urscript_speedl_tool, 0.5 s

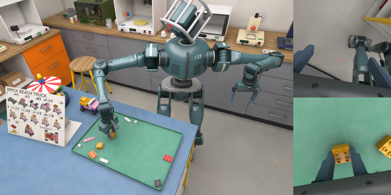R -251 876 691, 0 100 -1, -57 -1 -82, 30. L 530 759 828, 1 100 0, -100 1 8, 110. Base. Camera 906, -3 66 75, 100 5 0

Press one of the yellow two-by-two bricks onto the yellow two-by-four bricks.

speedl(in_tool([-0.162, -0.051, -0.092, -0.01, 0.00, -0.10]), a=5) # right
rq_move(209) # right
speedl(in_tool([0.000, 0.000, 0.000, 0.00, 0.00, 0.00]), a=5) # left
rq_move(0) # left
set_base([0.000, 0.000, 0.000])
